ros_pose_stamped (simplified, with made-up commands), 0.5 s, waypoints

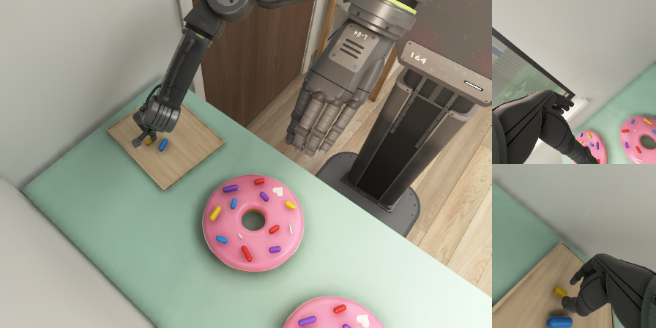R 510 -548 839, 0 0 -100, -14 -99 0, 13, tips 12 22 104, 13 57 106, 5 37 62, -8 33 55, -18 33 50. L 515 -90 1325, 0 0 -100, -100 0 0, 81, tips 13 10 103, 18 -89 104, 3 -90 105, -11 -90 102, -24 -88 86. Base. Camera 783 14 1683, -38 -31 -87, -63 77 1
right_pose: {position: {x: 0.5099, y: -0.5480, z: 0.8395}, orientation: {x: 0.998, y: -0.068, z: 0.000, w: 0.001}}
right_gripper: {position: 0.0125}
right_thumb: {thumb_x: 0.0125, thumb_y: 0.0217, thumb_z: 0.1040}
right_index: {index_x: 0.0128, index_y: 0.0571, index_z: 0.1056}
right_middle: {middle_x: 0.0051, middle_y: 0.0365, middle_z: 0.0620}
right_ring: {ring_x: -0.0080, ring_y: 0.0334, ring_z: 0.0554}
right_little: {little_x: -0.0177, little_y: 0.0329, little_z: 0.0496}
left_pose: {position: {x: 0.5150, y: -0.0897, z: 1.3248}, orientation: {x: 0.707, y: -0.707, z: -0.001, w: 0.000}}
left_gripper: {position: 0.0806}
left_thumb: {thumb_x: 0.0126, thumb_y: 0.0103, thumb_z: 0.1033}
left_index: {index_x: 0.0177, index_y: -0.0890, index_z: 0.1043}
left_middle: {middle_x: 0.0033, middle_y: -0.0895, middle_z: 0.1052}
left_ring: {ring_x: -0.0105, ring_y: -0.0901, ring_z: 0.1021}
left_little: {little_x: -0.0237, little_y: -0.0879, little_z: 0.0857}
base: {forward: 0.0000, left: 0.0000, turn_left: 0.000}

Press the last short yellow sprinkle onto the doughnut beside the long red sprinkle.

right_pose: {position: {x: 0.5140, y: -0.5472, z: 0.8207}, orientation: {x: 0.998, y: -0.068, z: 0.001, w: -0.003}}
right_gripper: {position: 0.0021}
right_thumb: {thumb_x: 0.0125, thumb_y: 0.0287, thumb_z: 0.1048}
right_index: {index_x: 0.0129, index_y: 0.0470, index_z: 0.1058}
right_middle: {middle_x: 0.0051, middle_y: 0.0366, middle_z: 0.0622}
right_ring: {ring_x: -0.0081, ring_y: 0.0343, ring_z: 0.0547}
right_little: {little_x: -0.0175, little_y: 0.0329, little_z: 0.0498}
left_pose: {position: {x: 0.5153, y: -0.0895, z: 1.3247}, orientation: {x: 0.707, y: -0.707, z: -0.002, w: 0.001}}
base: {forward: -0.0002, left: -0.0002, turn_left: 0.000}
